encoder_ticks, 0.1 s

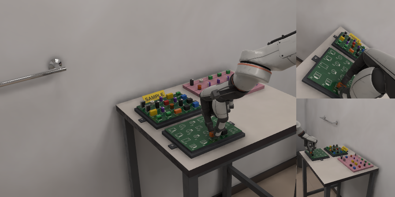R joints -29 -3 125 -49 33 52, 548 209 53, 4 0 -100, 100 -2 4, 0, tips 21 52 176, 23 80 178, 9 64 89, -14 60 80, -31 59 73. Torso joints 348. Base. Camera -234 803 654, 81 -39 -44, -46 -88 -8
1722,2019,3465,1492,2426,2642,0,21,52,176,23,80,178,9,64,89,-14,60,80,-31,59,73,348,0,0,2048

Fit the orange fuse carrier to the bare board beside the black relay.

1722,2021,3468,1488,2421,2650,0,23,64,172,25,69,174,9,64,89,-14,61,80,-31,59,72,348,0,0,2048
